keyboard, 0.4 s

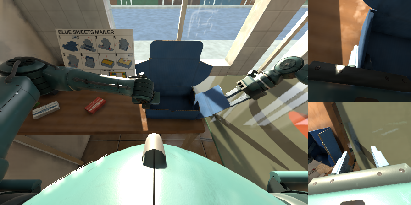R 355 364 328, -54 84 2, 84 54 -3, 60. L -31 394 347, 2 86 51, 100 0 -4, 9. Base. Head 0 49. Camera 418, 0 75 66, 100 0 0

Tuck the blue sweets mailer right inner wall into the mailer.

R> a57 r55 s1 i1 l3 L> x9
